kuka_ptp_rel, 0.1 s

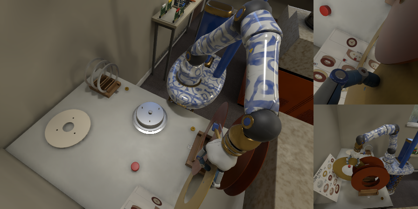R joints -48 30 -28 85 1 58 -60, 566 207 290, 25 -12 -96, 12 99 -9, 58, tips 0 14 126, 39 29 147, -39 29 147. Torso joints 579. Base. Camera 752 79 810, -53 -20 -82, -46 88 8

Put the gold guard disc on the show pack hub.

PTP_REL {A1 -0.04, A2 -0.15, A3 -0.06, A4 -0.30, A5 -0.17, A6 0.53, A7 0.02}
GRIP(61.8)
SET_thumb({thumb_x 0.0, thumb_y 0.1, thumb_z 1.9})
